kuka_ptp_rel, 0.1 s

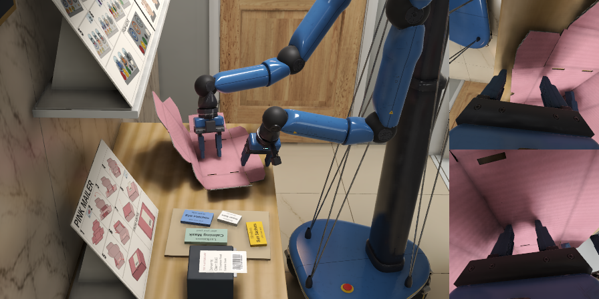R joints -17 29 61 21 -85 -76, 583 20 20, -1 38 -93, -100 -4 0, 45. L joints -5 -3 106 23 -91 -81, 447 95 27, 15 -40 -90, 99 4 14, 70. Torso joints 715. Base. Camera 795 1629 1061, -13 -83 -53, -99 15 1

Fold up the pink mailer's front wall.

R: PTP_REL {A1 0.05, A2 0.36, A3 -1.37, A4 0.08, A5 0.85, A6 -0.39}
L: PTP_REL {A1 0.03, A2 0.68, A3 -0.90, A4 0.01, A5 0.12, A6 -0.08}
